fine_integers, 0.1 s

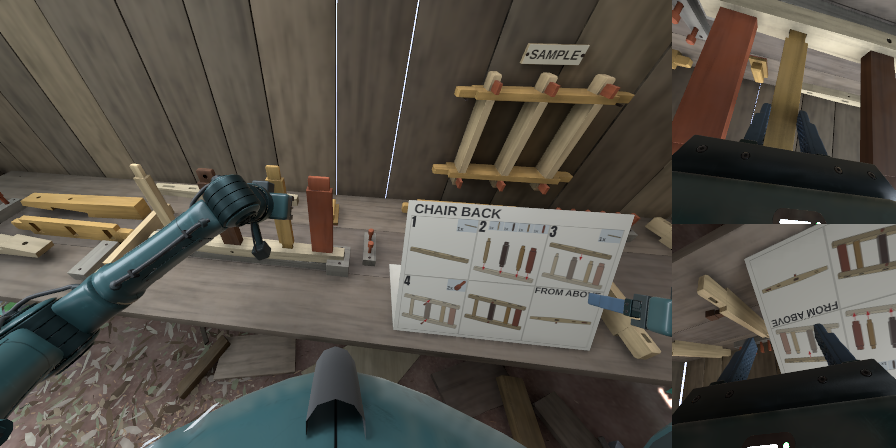R 329 -501 179, 65 -17 -74, 25 97 0, 80. L 556 133 212, 74 -8 -67, 11 99 0, 37. Base. Head 0 43. Camera 112 0 575, 73 0 -68, 0 -100 0
32892,-50131,17932,3031,23853,-1167,8015,55565,13275,21223,1299,22977,-569,3695,0,0,0,-9,7503

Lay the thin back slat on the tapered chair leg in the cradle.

32910,-50147,17940,3032,23854,-1166,8015,55564,13276,20622,1297,22967,-580,2699,-7,-23,-1,-1,7503
